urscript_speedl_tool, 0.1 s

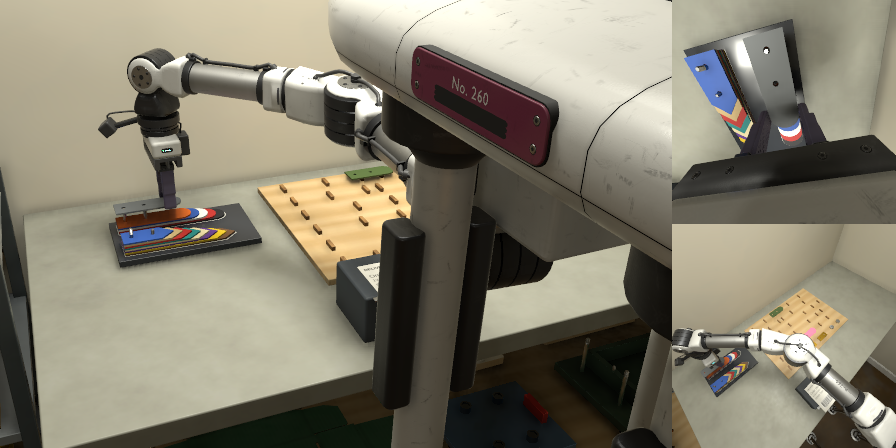R -293 556 1193, 1 100 -1, -38 1 93, 39. Base. Camera 620, 0 45 89, 100 -1 0

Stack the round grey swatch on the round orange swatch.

speedl(in_tool([-0.002, -0.003, 0.023, 0.00, 0.00, 0.00]), a=5)
rq_move(187)
set_base([0.000, 0.000, 0.00])
